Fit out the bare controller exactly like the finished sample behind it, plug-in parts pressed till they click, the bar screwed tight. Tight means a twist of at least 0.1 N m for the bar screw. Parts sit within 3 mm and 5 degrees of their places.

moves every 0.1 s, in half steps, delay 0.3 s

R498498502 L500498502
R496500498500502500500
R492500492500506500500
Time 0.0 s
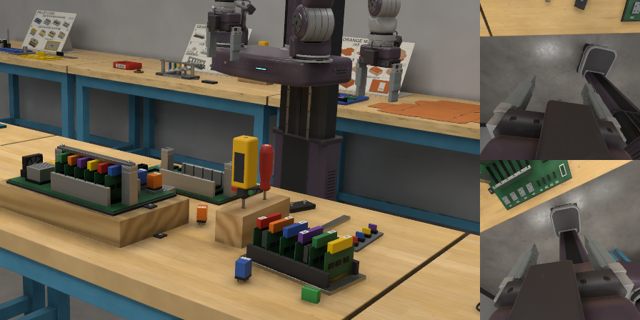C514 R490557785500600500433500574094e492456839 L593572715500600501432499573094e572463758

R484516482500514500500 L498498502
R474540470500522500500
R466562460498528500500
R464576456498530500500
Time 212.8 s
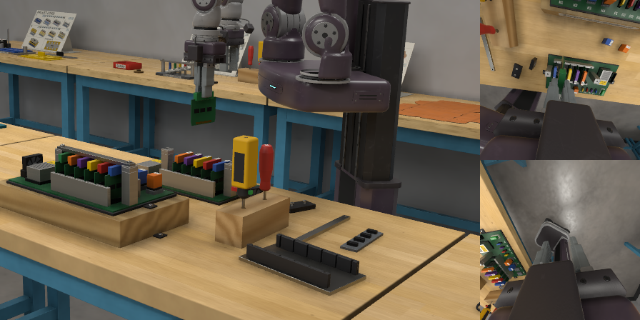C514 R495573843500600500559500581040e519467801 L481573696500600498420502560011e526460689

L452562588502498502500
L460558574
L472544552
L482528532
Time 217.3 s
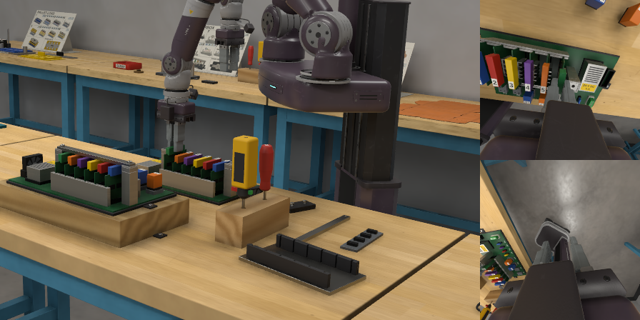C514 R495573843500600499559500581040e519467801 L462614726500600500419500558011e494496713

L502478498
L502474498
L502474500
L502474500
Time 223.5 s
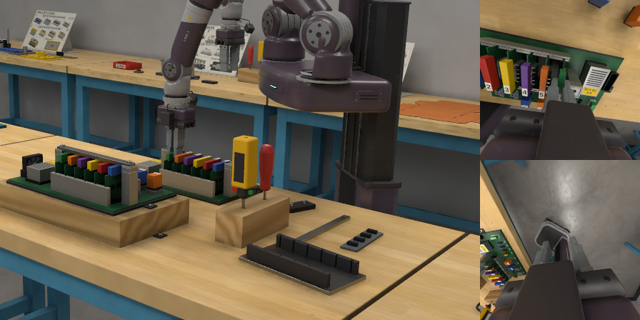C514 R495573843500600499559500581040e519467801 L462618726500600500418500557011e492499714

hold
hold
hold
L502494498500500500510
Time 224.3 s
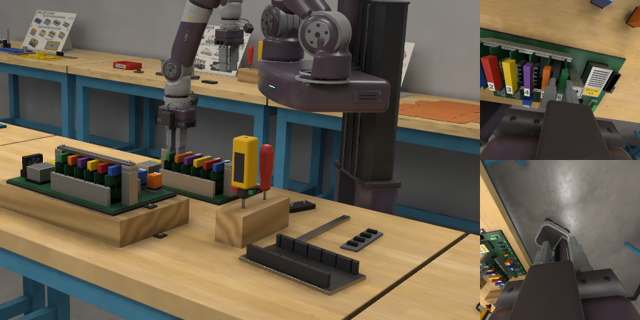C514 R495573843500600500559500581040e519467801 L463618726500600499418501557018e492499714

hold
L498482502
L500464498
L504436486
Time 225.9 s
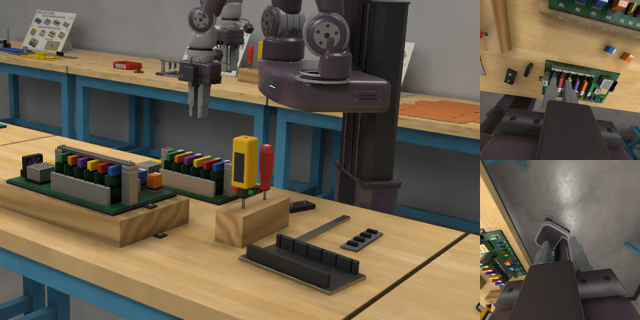C514 R495573843500600499559501581040e519467801 L481582685499600501418499558016e517466687

L572476398
L576478400e544482472
L580480402
L582484402
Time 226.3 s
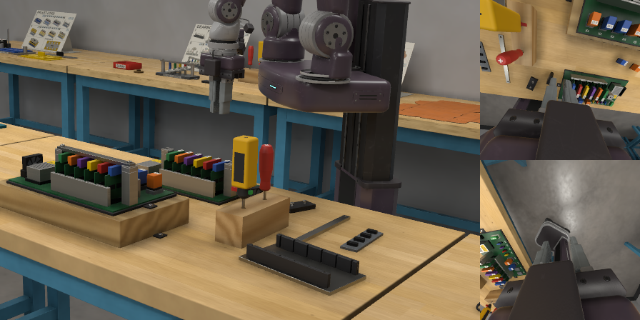C514 R495573843500600499559501581040e519467801 L496575663499600501418498558016e530460678

L584488404
L586490406
L588492408
L592496412
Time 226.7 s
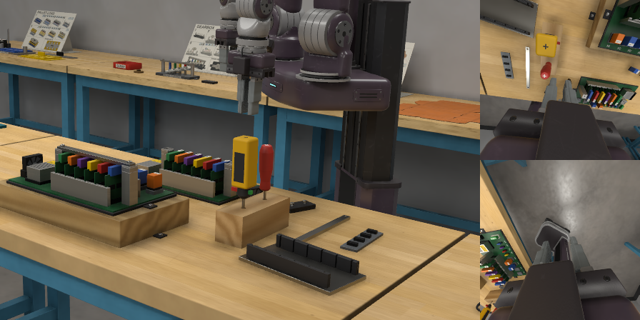C514 R495573843500600499559501581040e519466801 L512571643498600501418498558016e539457672

L592500414
L586506422
L578508434
R500500500 L558508454
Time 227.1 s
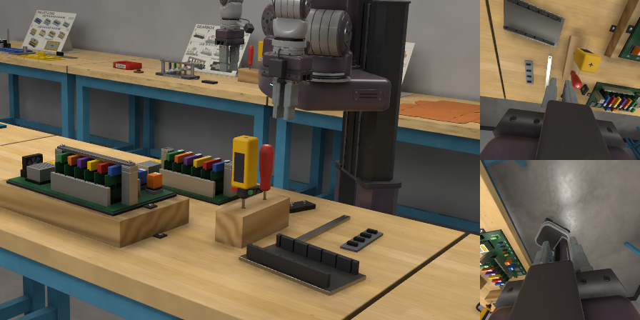C514 R495573843500600499559501581040e519466801 L531570624498600501418498558016e545457664

R500498500 L538506472
R498484498 L520504486
R494468492500498500500
R486454470500496500500
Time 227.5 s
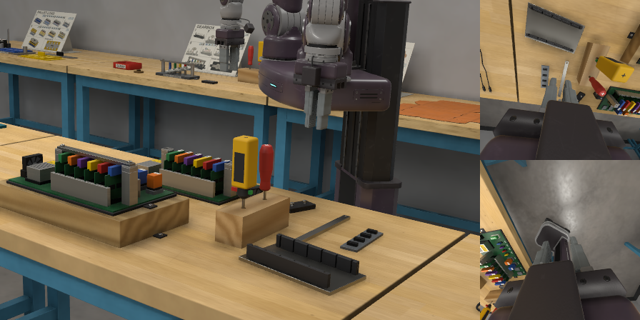C514 R495573842500600499559500581040e519466801 L546572611499600500418499558016e550460655

R478448450500494500500
R484466460500494500500
hold
hold
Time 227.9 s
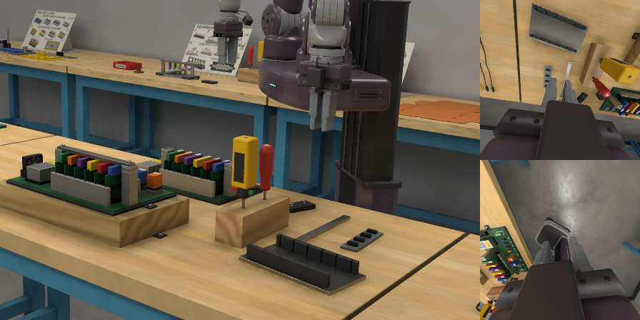C514 R493566838500600500557500582040e521463796 L547572610500600500418500557016e551461654

hold
R500500502
hold
R500498498
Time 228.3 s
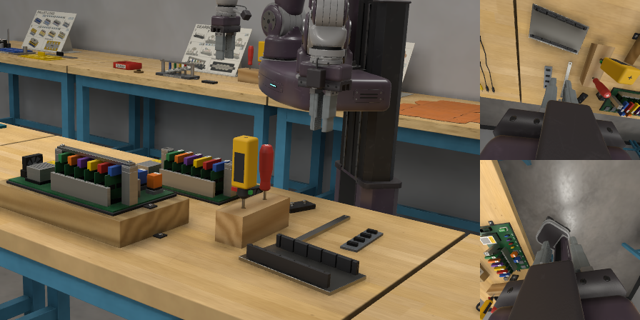C514 R491563834500600500556500583040e522461792 L547572610500600500418500557016e551461654

R500496498
R500498498
hold
hold
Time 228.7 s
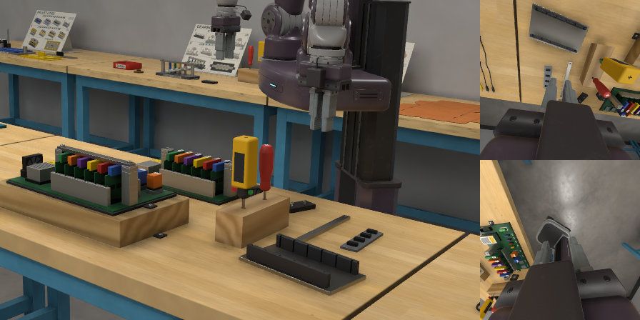C514 R491562834500600500556500583040e522461792 L547572610500600500418500557016e551461654

hold
R482494452500494500500e500484482 Le500500502
R464492404500486500500
R459498382500484500500
R461508380498484500500
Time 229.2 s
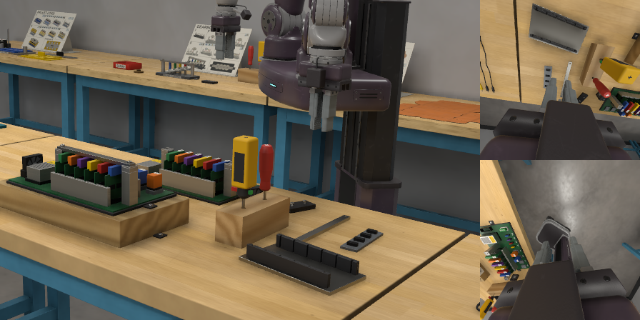C514 R491562833500600500555500583040e523461791 L547572610500600500418500557016e551461654

R465516380496482502500
R469524382496482502500
R473528384496484502500
R477530384496484500500
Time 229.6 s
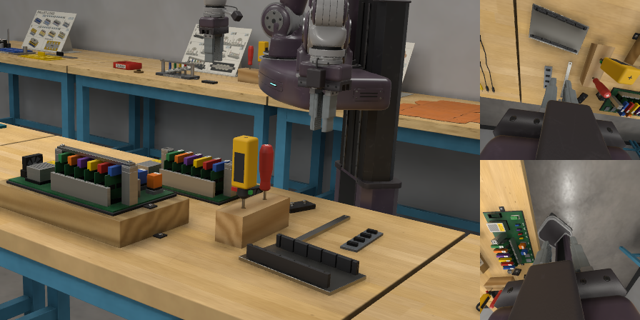C514 R482563808501600501545499589040e524457783 L547572610500600500418500557016e551461654

R481532382496484500500
R481532380496482502500
R487534382496482502500
R491536382494484502500
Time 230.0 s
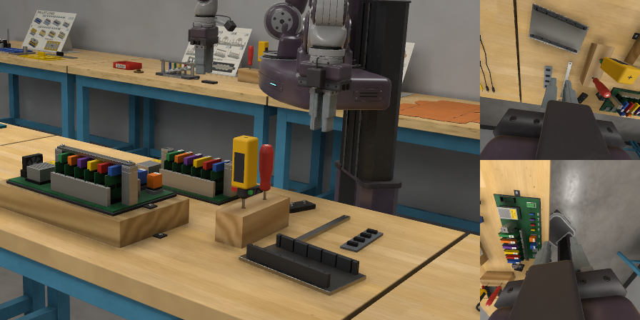C514 R477569783501600502534498594040e521458779 L547572610500600500418500557016e551461654

R495538380494484500500 L500498502
R497538382496484500500
R501538382496482500500
R505538382494482500500
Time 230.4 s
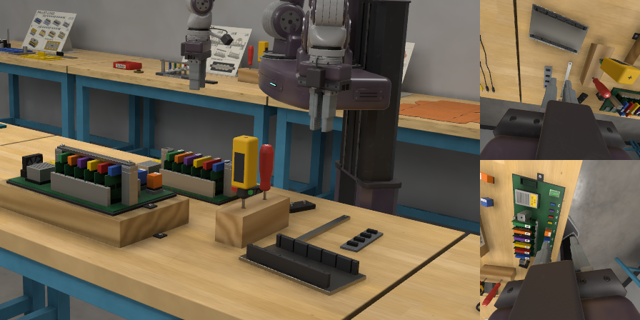C514 R474577758500600501522499598040e512462771 L547572610500600500418500557016e551461654

R509538382494484500500
R513538384496484500500
R515538384496484500500
R517538384496484500500
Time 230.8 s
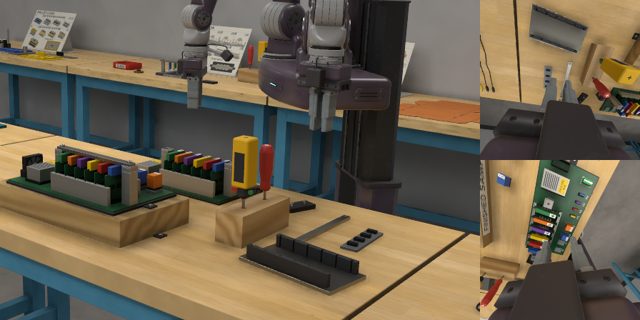C514 R474586732500600501509499600040e504468756 L547572610500600500418500557016e551461654

R523538384496482500500
R527538386496482500500
R529536386496484500500
R531536386496484500500
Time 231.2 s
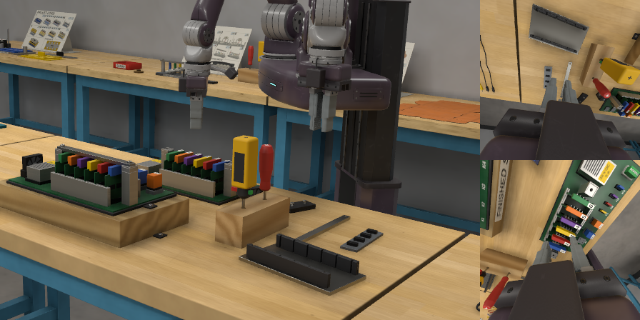C514 R477593710500600501499499600040e502478739 L547572610500600500418500557016e551461654

R535534388496484500500
R537532388496484500500
R538526396496486500500
R536522410496486500500
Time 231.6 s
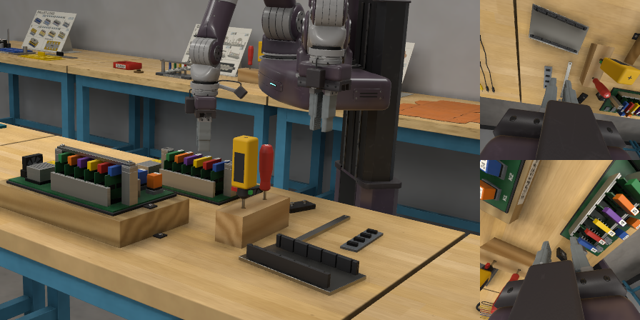C514 R484602682500600501485499599040e504490723 L547572610500600500418500557016e551461654

R528514434498490500500
R520508458498494500500
R510502480
hold
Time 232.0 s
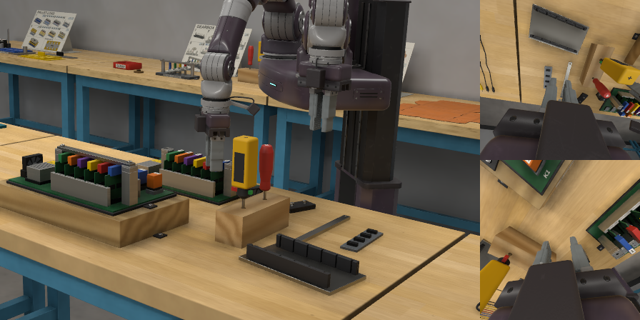C514 R490607663500600501476499597040e509504711 L547572610500600500418500557016e551460654

hold
hold
hold
hold
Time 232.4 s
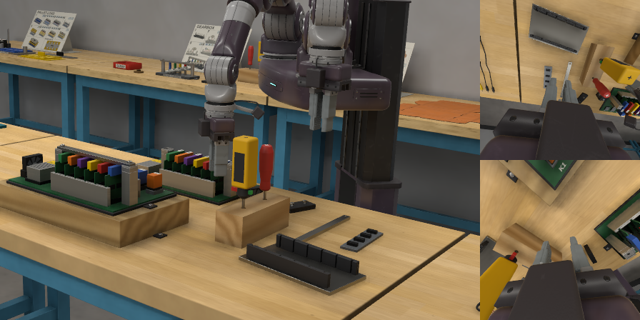C514 R493608657500600500473500596040e511508708 L547572610500600500418500557016e551460654

R502500504 L500498504
hold
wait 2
B499497504
B498487515
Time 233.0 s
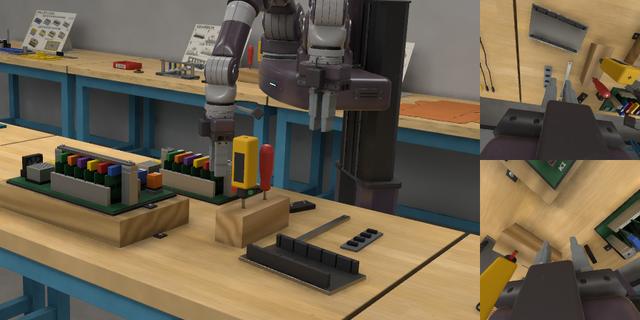C514 R493609657500600500473500596040e511508708 L547572610500600500418500557016e551460654

B496473529
B495459543
B494449555
B494442562
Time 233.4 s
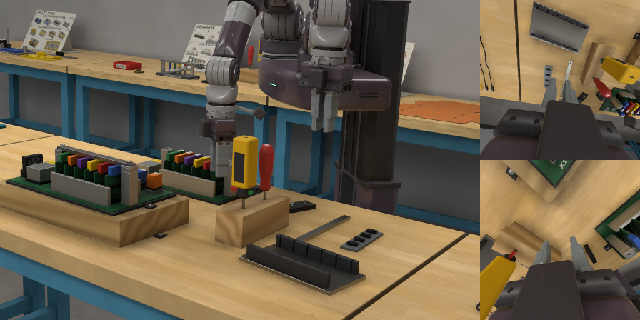C514 R494609657500600500471500596040e511508710 L549573611500600500417500556016e552460657

L500498504 B494441564
B494443562
B494448556
B495458546
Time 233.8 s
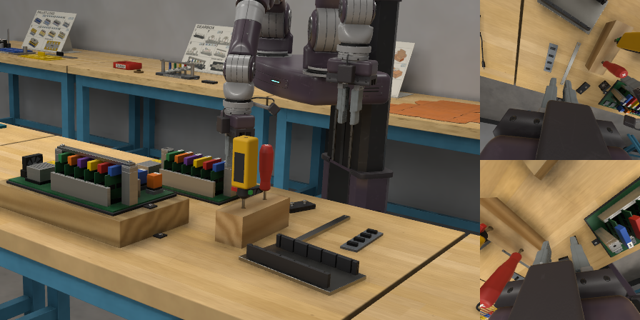C514 R503609668500600500459500591040e512507724 L563572630500600500410500545016e561460678

B496470533
B498484517
hold
hold
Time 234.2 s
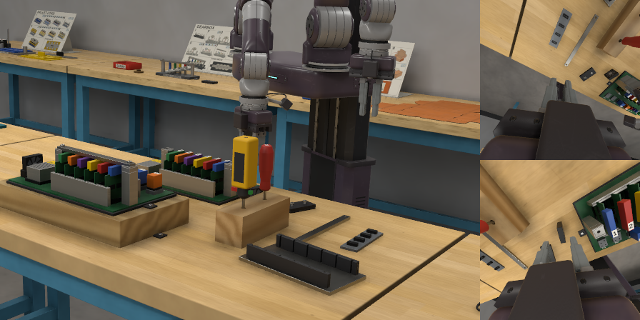C514 R513608685500600500442500582040e512508738 L579572659500600500404500527016e568461700

hold
hold
hold
hold
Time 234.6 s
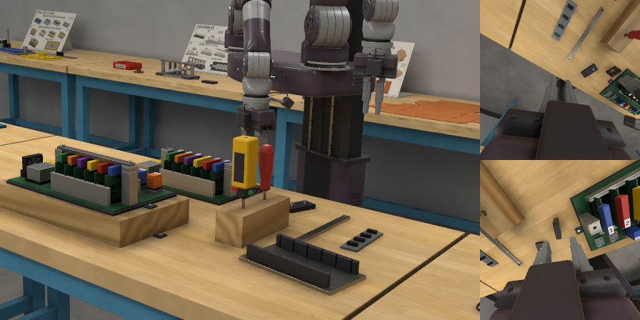C514 R514609687500600500440500580040e512508741 L581572663500600500403500524016e569460705

hold
hold
hold
R500500502 Le498510508
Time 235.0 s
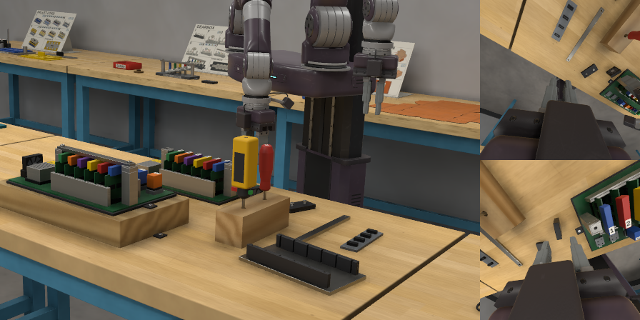C514 R514609687500600500440500580040e511508741 L581572663500600500403500524016e568460705

R500506502
R500514500
R502528498
R504546498500498500500
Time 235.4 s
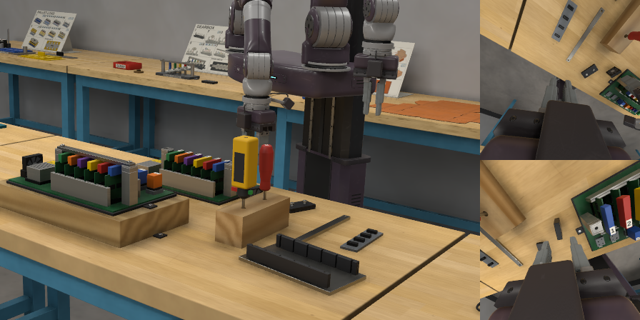C514 R514609686500600500440500580040e511508741 L581572662500600500403500524016e568461706

R502554496
R500556498
R500554502
R500550504
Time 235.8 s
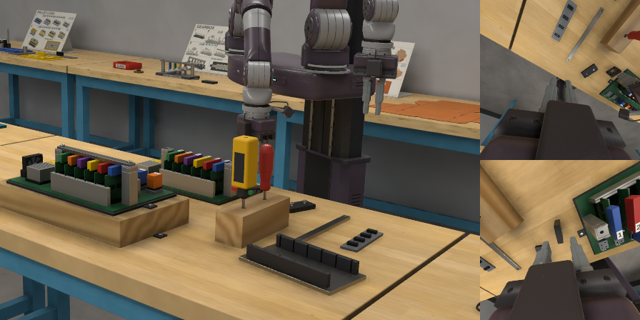C514 R514614686500600500440500580040e512514739 L581572663500600500403500524016e568461706

R500538504
R500522502
R500510502
R500502502
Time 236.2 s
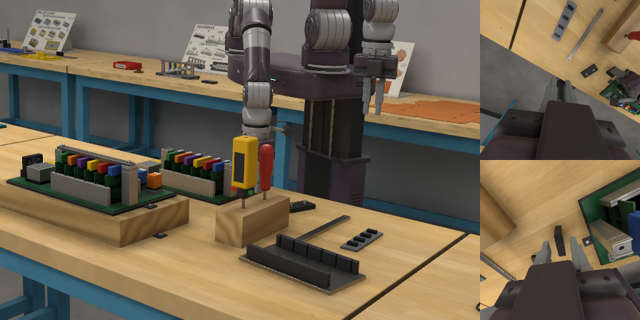C514 R514628685500600501439499580040e512525737 L581572663500600500403500524016e568461706

hold
hold
R500498502500500500460
hold
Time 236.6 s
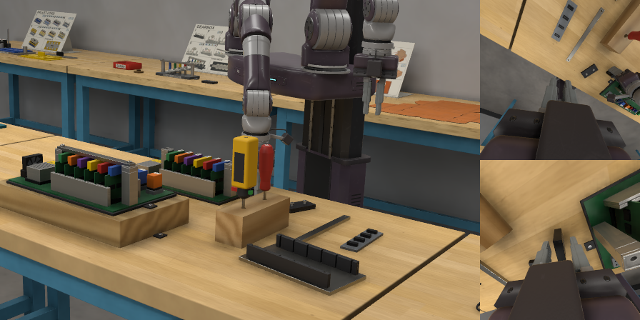C514 R514631685500600500439500580040e512528737 L581572663500600500403500524016e568461706

hold
hold
hold
hold
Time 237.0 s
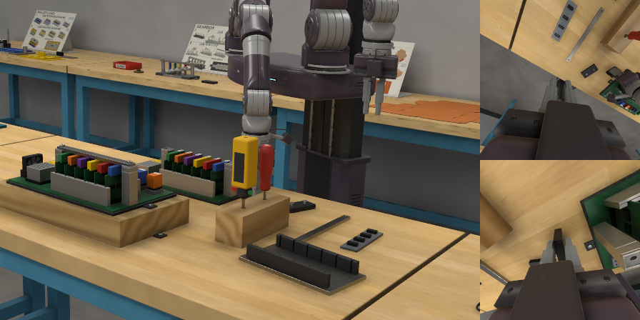C514 R514631685500600500439500580014e512528737 L581572663500600500403500524016e568461706

R500482504
R498462504
R498434504
R492412508
R474400522502498500500
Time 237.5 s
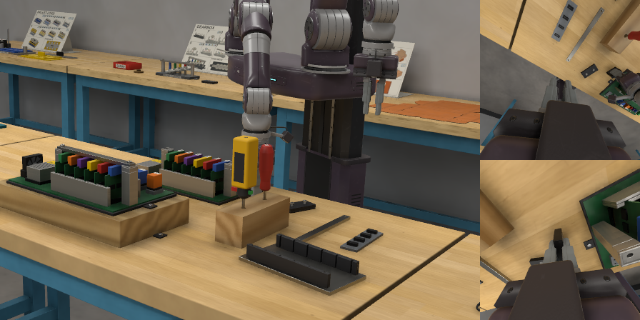C514 R514628685500600500439500580014e512526737 L581572663500600500403500524016e568461706

R454402538502496500500
R432414554502492500500
R418430566502492500500
R410448572502492502500
